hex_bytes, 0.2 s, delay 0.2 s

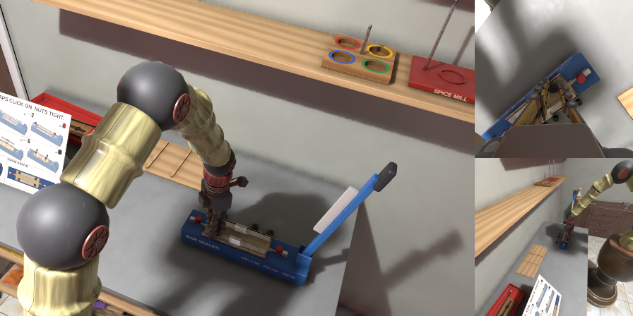R 20 982 750, 0 100 0, -50 0 86, 22. Base. Camera 1081, 6 68 73, 100 -9 0

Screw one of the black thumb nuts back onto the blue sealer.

800800800800800800EDF800800800
